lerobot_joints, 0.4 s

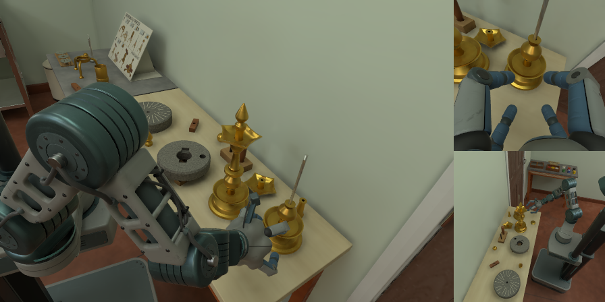R joints 97 -54 32 125 -45 -5 63, 493 -257 114, 73 29 -61, 3 -92 -39, 74, tips 0 -46 157, 46 0 157, 0 46 158, -46 0 157. Torso joints 572. Base. Camera 178 -577 698, 38 70 -61, 90 -41 10
{"j1.pos": 96.6, "j2.pos": -54.0, "j3.pos": 32.4, "j4.pos": 125.3, "j5.pos": -45.4, "j6.pos": -5.0, "j7.pos": 63.1, "grip.pos": 46, "thumb_x.pos": 0.0, "thumb_y.pos": -46.5, "thumb_z.pos": 157.5, "index_x.pos": 45.9, "index_y.pos": 0.0, "index_z.pos": 157.3, "middle_x.pos": 0.0, "middle_y.pos": 46.1, "middle_z.pos": 157.6, "ring_x.pos": -46.4, "ring_y.pos": 0.0, "ring_z.pos": 157.1, "t1.pos": 571.9, "forward.pos": 0.0, "left.pos": 0.0, "turn_left.pos": 0.0}

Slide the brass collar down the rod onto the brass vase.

{"j1.pos": 96.4, "j2.pos": -55.1, "j3.pos": 30.0, "j4.pos": 123.1, "j5.pos": -40.8, "j6.pos": 7.2, "j7.pos": 52.7, "grip.pos": 46, "thumb_x.pos": 0.0, "thumb_y.pos": -47.4, "thumb_z.pos": 157.5, "index_x.pos": 45.9, "index_y.pos": 0.0, "index_z.pos": 157.3, "middle_x.pos": 0.0, "middle_y.pos": 46.0, "middle_z.pos": 157.7, "ring_x.pos": -46.3, "ring_y.pos": 0.0, "ring_z.pos": 156.8, "t1.pos": 571.9, "forward.pos": 0.0, "left.pos": 0.0, "turn_left.pos": 0.0}
